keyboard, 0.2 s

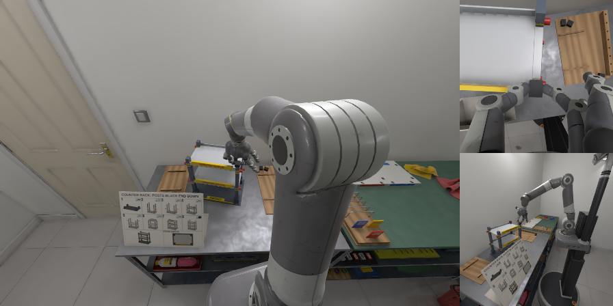R 42 546 589, 5 95 30, 98 1 -19, 21, tips 0 -24 176, 30 97 176, 0 20 177, -30 102 174. Base. Camera 905, 0 64 77, 100 0 0

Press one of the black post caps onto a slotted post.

> d3 f4 w3 i1 x15
